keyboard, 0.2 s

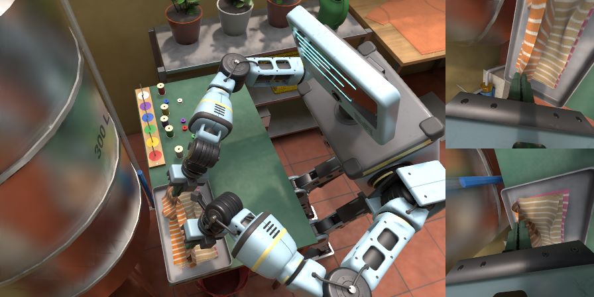R -144 888 441, -45 88 -13, 85 47 25, 2. L -89 882 274, -46 88 -12, 84 47 25, 2. Base. Camera 983, 0 82 57, 100 0 0

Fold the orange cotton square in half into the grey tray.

R> d10 f6 w3 j1 z2 L> d10 f6 w3 j1 x2
